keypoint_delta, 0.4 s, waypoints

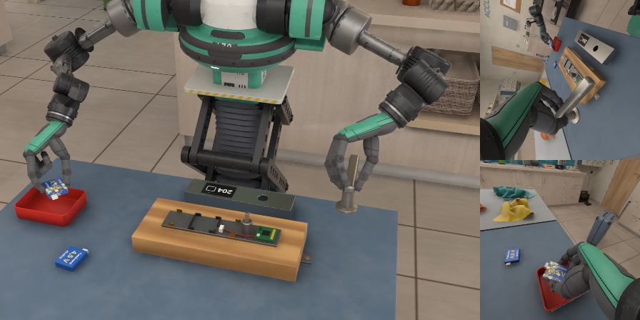R -403 672 977, 28 87 -41, -82 0 -57, 23, tips 18 22 124, 16 74 125, 7 46 63, -10 43 56, -22 42 51. L 207 557 820, -13 87 -48, 97 0 -25, 15, tips 15 -32 124, 21 -61 125, 4 -62 126, -12 -51 119, -28 -57 109. Base. Camera 752, 0 53 85, 100 -1 0

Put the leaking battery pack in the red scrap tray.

R500547496486500491512500509t503528492i504471491m500500500r500500500l500500500 L499500500487499505515499497t501478492i499516494m501510496r500500500l500499500 B500499500
